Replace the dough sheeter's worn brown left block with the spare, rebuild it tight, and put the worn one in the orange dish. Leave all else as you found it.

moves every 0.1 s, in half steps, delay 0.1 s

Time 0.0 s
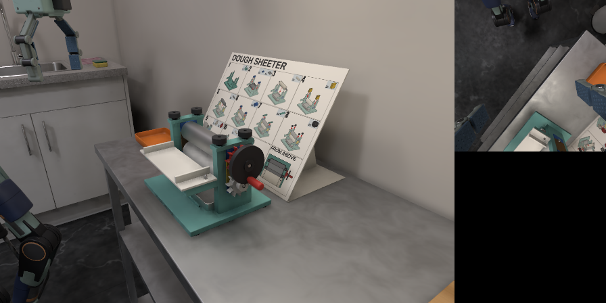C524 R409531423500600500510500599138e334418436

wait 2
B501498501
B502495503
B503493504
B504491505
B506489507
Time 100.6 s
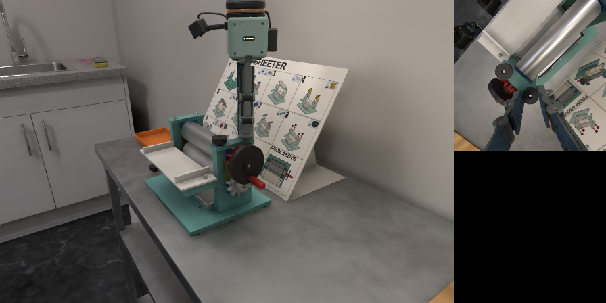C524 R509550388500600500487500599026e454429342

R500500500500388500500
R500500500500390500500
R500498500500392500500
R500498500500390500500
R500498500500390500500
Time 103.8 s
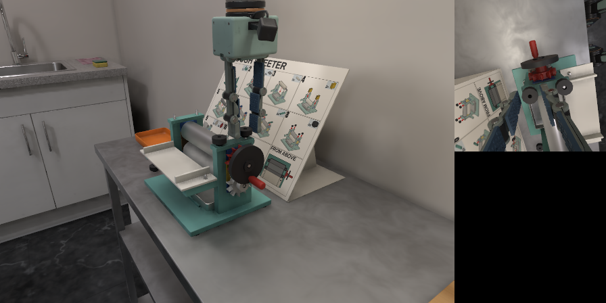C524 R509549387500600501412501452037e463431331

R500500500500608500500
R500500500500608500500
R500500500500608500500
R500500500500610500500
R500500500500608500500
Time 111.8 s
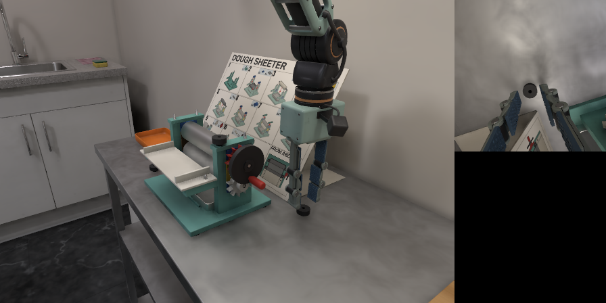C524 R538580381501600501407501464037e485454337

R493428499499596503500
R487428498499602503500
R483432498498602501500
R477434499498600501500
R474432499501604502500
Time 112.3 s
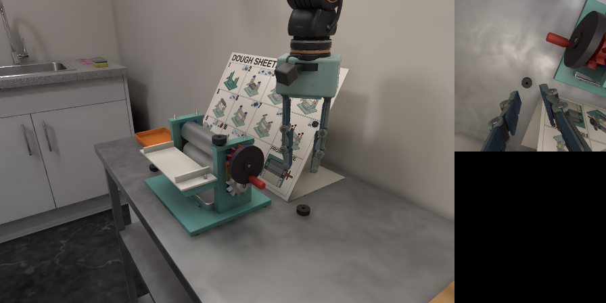C524 R535562381501600500412501547037e475444340

R470436496501604502500
R467438498498602501500
R465440499498600501500
R462438498500604500500
R459442496499602503500
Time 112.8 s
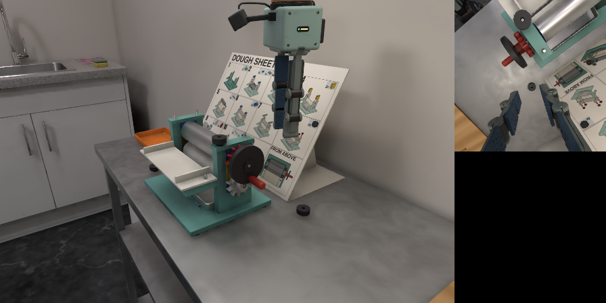C524 R526544380501600500490500600037e460433342

R455446498499602503500
R446458498498604501500
R438472496498602501500
R434488496500604500500
R432506497500604500500
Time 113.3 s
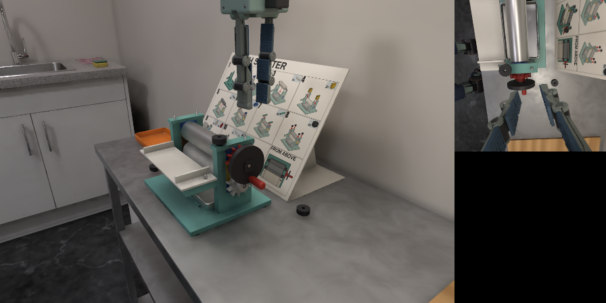C524 R509533380501600500583499556037e441424340

R439526498501602502500
R455542498501594502500
R469546499499576503500
R484542500498548501500
R495530498500524500500
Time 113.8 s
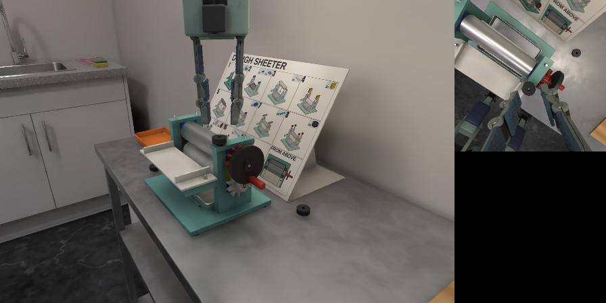C524 R498542380500600500599500485037e436423341

R497514499
hold
hold
R500510500
R500522500
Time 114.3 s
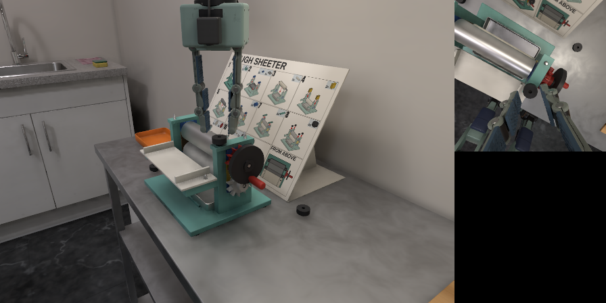C524 R497545380500600500598500479037e437424343

R500526500
R500522500
R500512500
R500504500
hold
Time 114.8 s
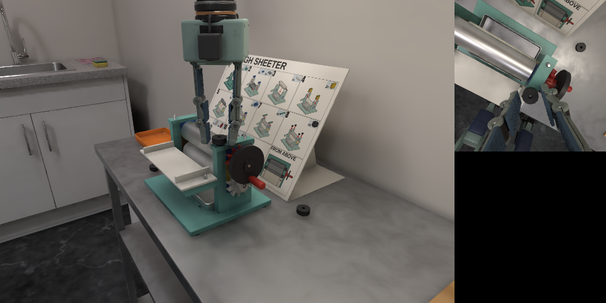C524 R497550380500600500598500479037e438425345

hold
R502500499500500500464
R500500500500496500500
R500500500500476500500
R500500500500452500500
R500500500500424500500
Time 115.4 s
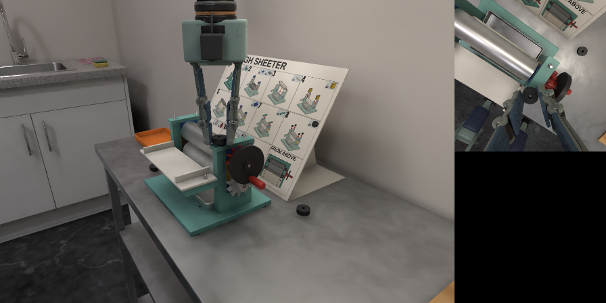C524 R497550380500600500600500491027e439425345

R500500500500400500500
R500500500500390500500
R500500500500390500500
R500500500500392500500
R500500500500390500500
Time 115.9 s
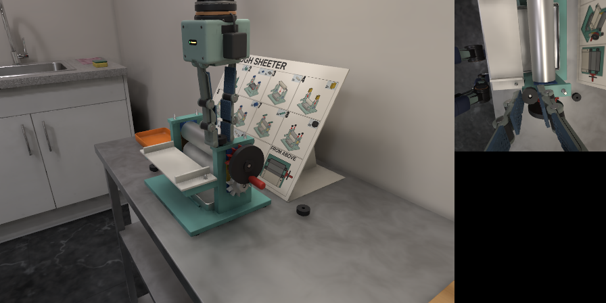C524 R498550380500600500565500576026e442425341

R500500500500390500500
R500500500502390499500
R500500500502390499500
R500500500502390499500
R500500500500392500500
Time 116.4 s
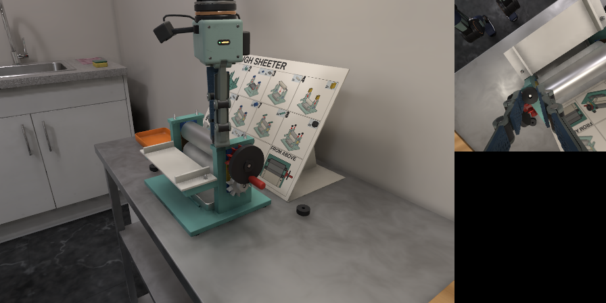C524 R498550380500600500465500594026e445424337

R500500500500392500500
R500500500500392500500
R500498500500390500500
R500498500500392500500
R500498500500390500500
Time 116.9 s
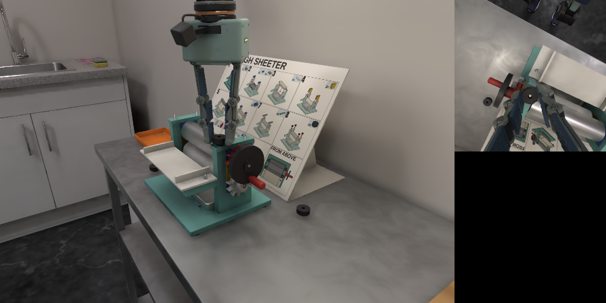C524 R498550380500600500400500508026e449424332

R500498500500390500500
R500498500500390500500
R500498500500392500500
R500498500500388500500e522504478
R500498500500390500500
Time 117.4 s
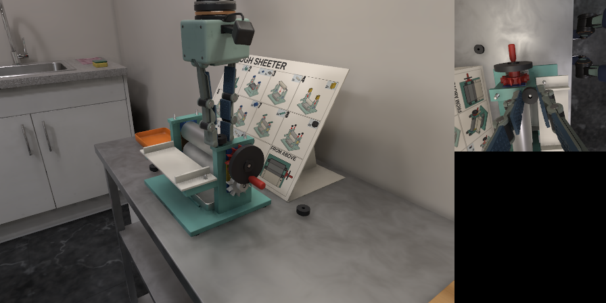C524 R497550380500600500436500423026e452425329

R500498500500392500500
R500498500500390500500
R501498502502400499500
R501498502502438499500
hold
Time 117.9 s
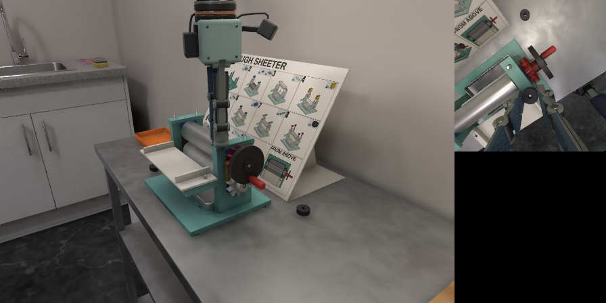C524 R497550380500600500530500404026e458426323

hold
R501498502500500500500
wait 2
R501498502502502499510
R501498502502506499500
R499500498500524500500
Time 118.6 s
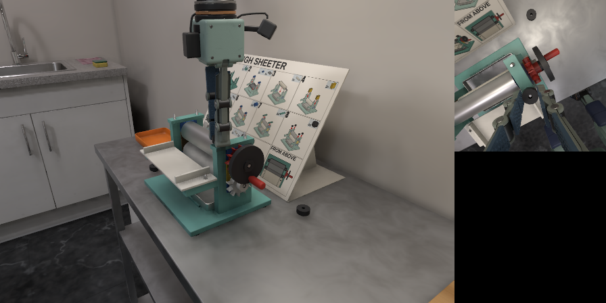C524 R498550380501600501530500405034e458426322

R499502498499548503500
R497502499499578503500
R500500500500600500500
R500500500500606500500
R500500500500610500500
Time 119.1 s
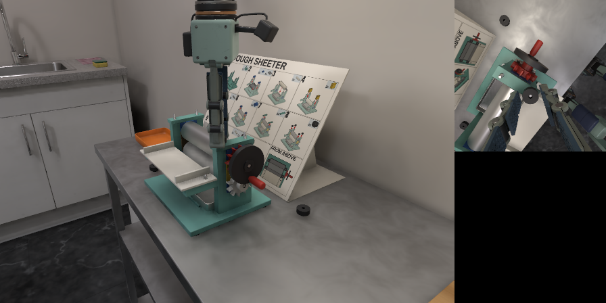C524 R498550380500600501476500403036e455425325

R500500500500608500500
R500500500500608500500
R500500500498612501500
R500500500499610503500
R500500500500610500500
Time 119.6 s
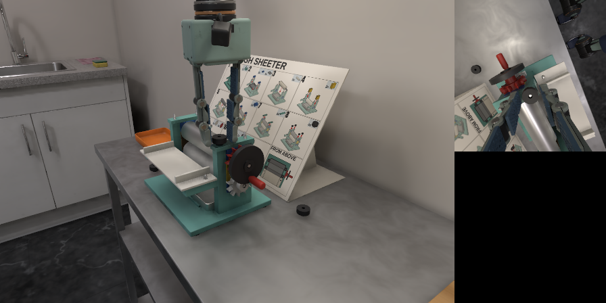C524 R498550380500600500404500473036e451424330

R500500500500608500500
R500500500500610500500
R500500500500610500500
R500500500500608500500
R500500500500610500500
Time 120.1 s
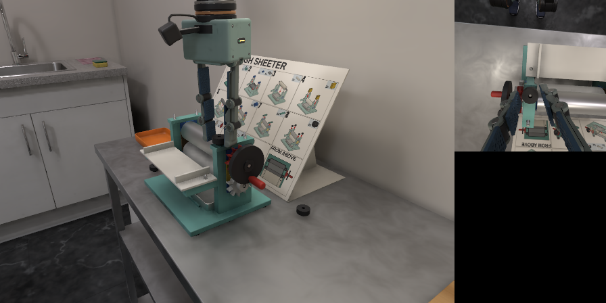C524 R498550380500600500428500569036e447424334

R500500500500610500500
R500500500500610500500
R500500500500612500500
R500500500501608502500
R500500500501608502500
